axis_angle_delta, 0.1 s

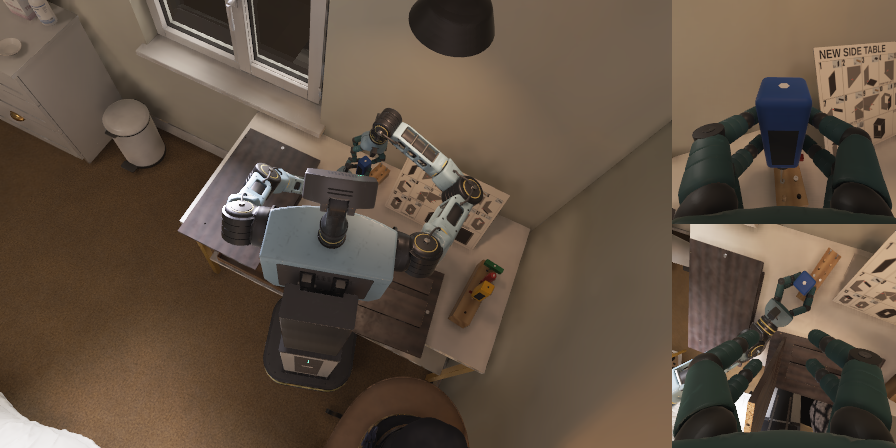R 482 -67 1202, 13 17 -98, 2 -99 -17, 50, tips 18 -33 131, 19 33 131, -19 33 131, -19 -34 131. L 575 -81 961, 72 -64 -26, -67 -75 0, 34, tips 19 25 131, 19 -26 130, -19 -26 131, -19 24 131. Base. Camera -350 6 2448, 41 -1 -91, 15 -98 8

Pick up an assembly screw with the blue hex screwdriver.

right position: 0.0 0.0 0.0; rotation: -0.84 -0.54 -0.02 0.1; gripper: 5.0; thumb: 0.0 0.0 0.0; index: 0.0 0.1 0.0; middle: 0.0 0.0 0.0; ring: 0.0 0.0 0.0
left position: 0.1 0.2 0.1; rotation: 0.60 0.79 -0.17 0.2; gripper: 1.9; thumb: 0.0 -3.7 -1.8; index: -0.1 5.4 -4.7; middle: 0.0 5.4 -4.5; ring: -0.1 -5.3 -4.2
base: 0.0 0.0 0.0
